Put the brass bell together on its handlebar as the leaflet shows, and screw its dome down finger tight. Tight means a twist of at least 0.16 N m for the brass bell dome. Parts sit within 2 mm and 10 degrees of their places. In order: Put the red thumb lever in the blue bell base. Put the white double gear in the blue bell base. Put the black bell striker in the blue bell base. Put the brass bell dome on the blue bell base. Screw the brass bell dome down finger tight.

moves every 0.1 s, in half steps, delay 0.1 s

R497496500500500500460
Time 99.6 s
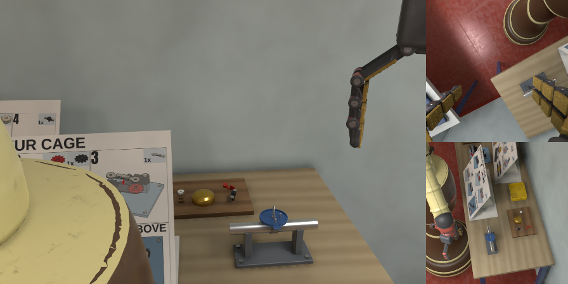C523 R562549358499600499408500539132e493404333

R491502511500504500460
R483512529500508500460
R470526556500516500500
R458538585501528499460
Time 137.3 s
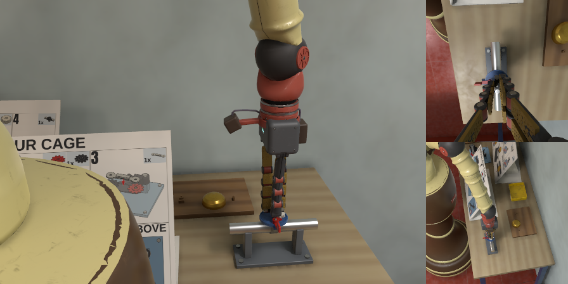C523 R528599407500600500492500600010e497434374

R497506500
R499496499500500500497
R499496499500500500497
R499498499500500500497
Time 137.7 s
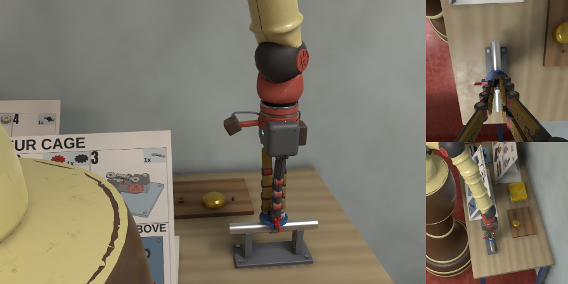C523 R528599407500600500493500600010e497434374

hold
R497496497500500500497
R497496497500500500497
R497496500500500500514
R497498500500500500508
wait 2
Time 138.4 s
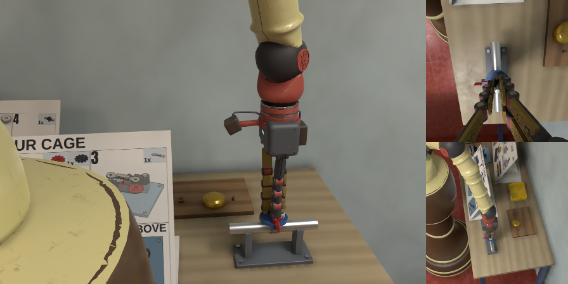C523 R528599407500600499493501600010e497434374

hold
hold
hold
hold
R497482497
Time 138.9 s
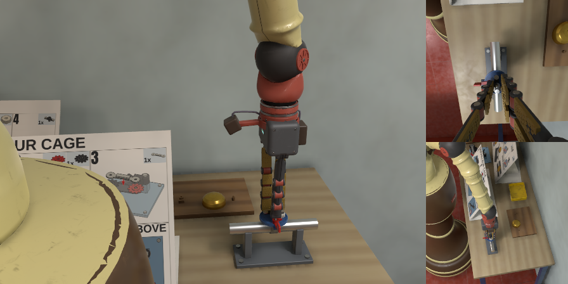C523 R528599407500600499493501600017e497434374

R496464498500498500540
R489446512501494499540
R478444530501484499540
R458452561500466500540
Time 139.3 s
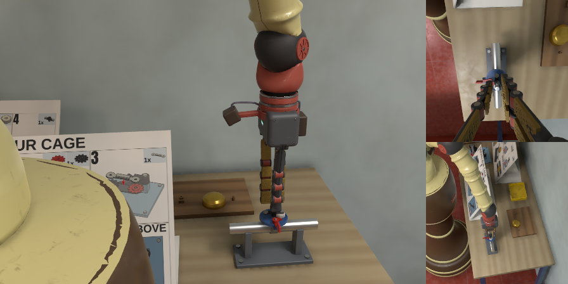C523 R526592408501600500490500599020e493428372

R441464590499448501540
R428476609499434501540
R425486612500424500534
R425504609501418501500
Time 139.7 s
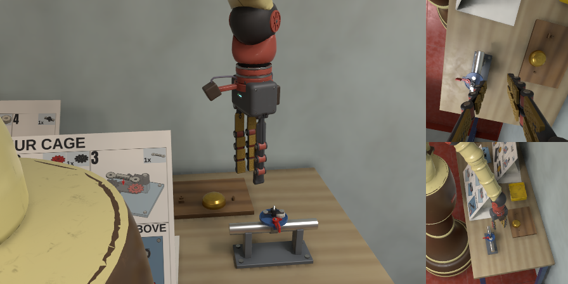C523 R514585427501600499453501588051e482428381

R429524603501416501500
R441556587501422501500
R455582567501432501500
R474592537503448500500
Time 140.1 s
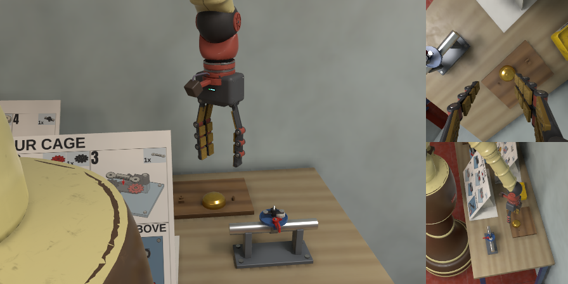C523 R502591445501600499416501555072e477435391

R489582518504462502500
R499560501504478502500
R502540496503490500500
R502518496
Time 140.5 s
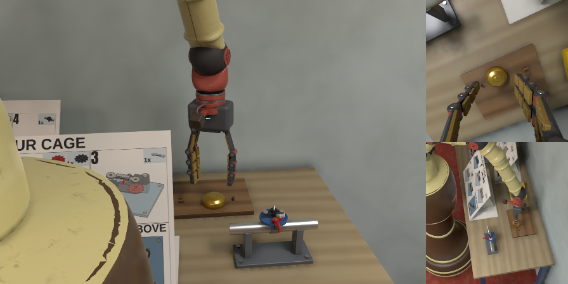C523 R498609451500600499404500527072e478449400

R500506497
hold
hold
hold
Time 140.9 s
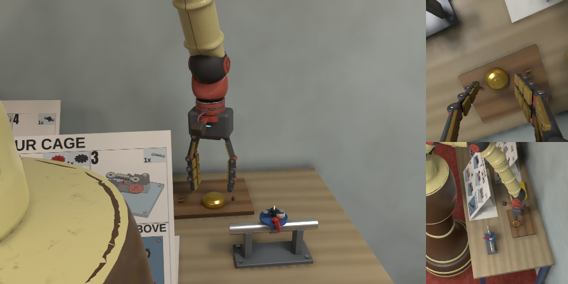C523 R498610451500600500404500527072e478450401

hold
R502496496
R503496495
hold
hold
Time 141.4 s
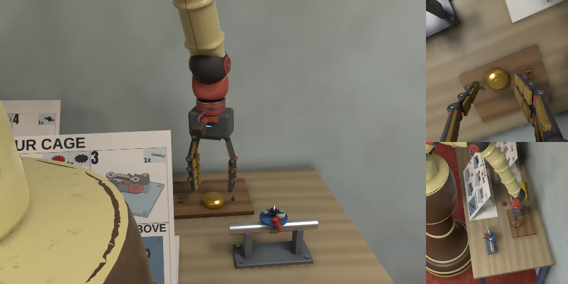C523 R499610450500600500404500527072e478450400

hold
R501510499
R501524501
R500536500
R500536500
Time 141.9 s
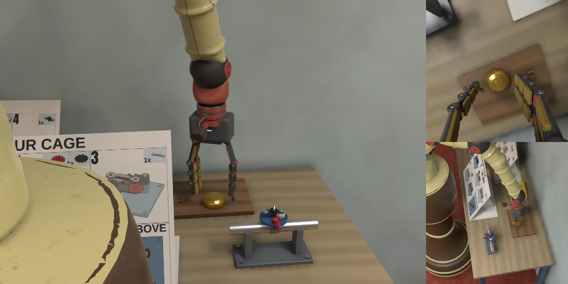C523 R499614451500600500404500527072e479452401

R500530497
R500520494
R502508496
hold
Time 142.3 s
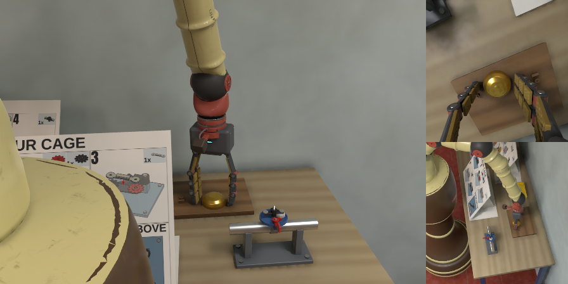C523 R499620451500600500404500527072e479458404

hold
R501498499500500500479
hold
hold
R500496497
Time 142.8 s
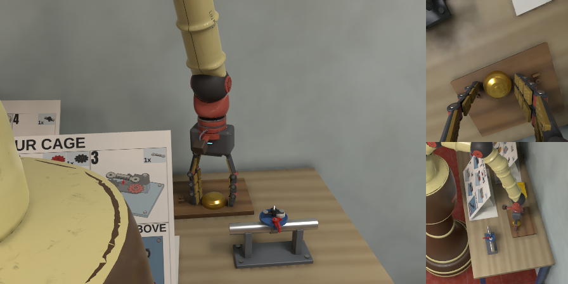C523 R499621451500600500404500527072e480458404

hold
hold
R500496497
hold
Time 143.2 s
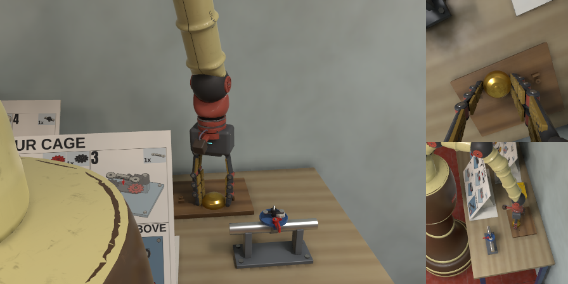C523 R499620451500600500404500527056e479458404

R500494497500500500494
R500486497
R500476497
R501466499
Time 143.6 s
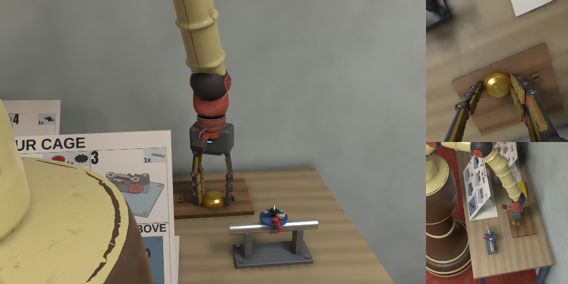C523 R499618451500600500404501527056e479457403

R501460499
R500460497
R502466496
R501472499
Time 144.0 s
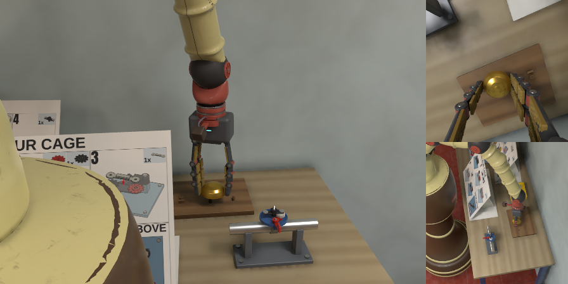C523 R499611451501600500404501527056e478451401

R501480499
R500488497
hold
hold
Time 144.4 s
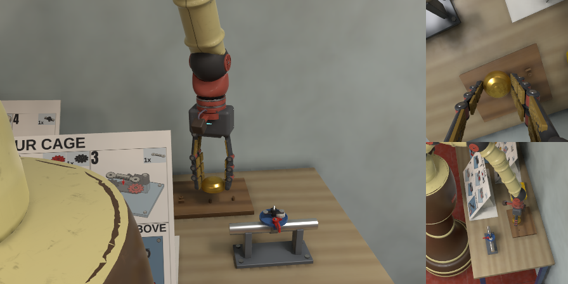C523 R499609451500600500404501527056e478449400

hold
R503478495501494501500
R508460488501488501500
R522442467500472500500
R536440441500458500500
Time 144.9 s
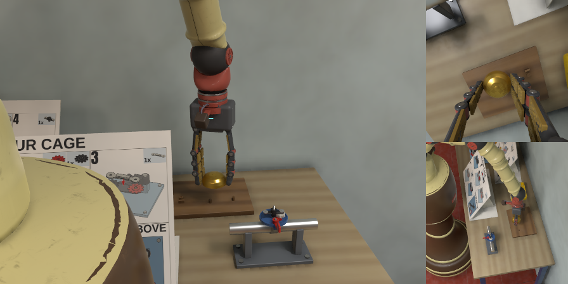C523 R500603448500600500402500518056e478444396

R550446421500440500500
R559458407499430499500
R563470402499424499500
R563476402499422499500
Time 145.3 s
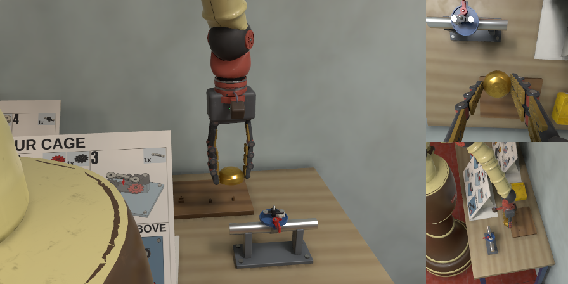C523 R512594431500600501404500471056e485434384

R562482405499426499500
R559486407499436499500
R550490418499452499500
R540496433497466497500
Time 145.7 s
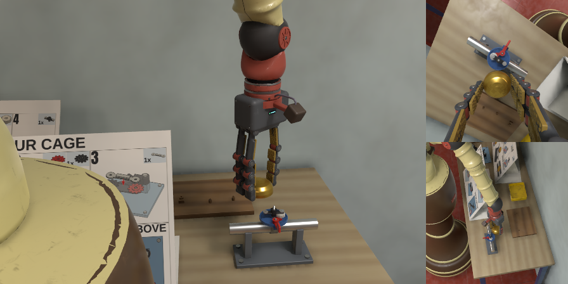C523 R522591415499600501425500434056e490430376

R528504456497480497500
R514510474
R505508488
hold
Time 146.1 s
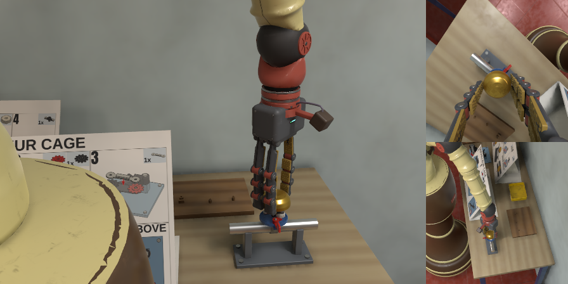C523 R528593406500600500433500426056e495430371

hold
hold
hold
R497498500
R496498501
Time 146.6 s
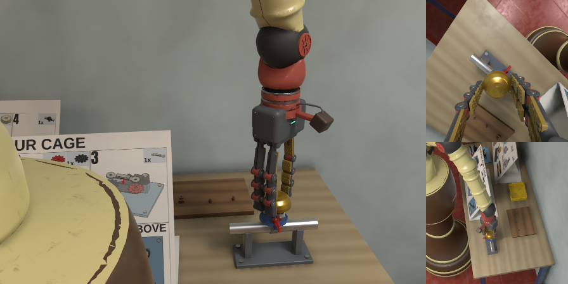C523 R528593406500600500433500426056e495430371

hold
hold
hold
R497496500
R496500501
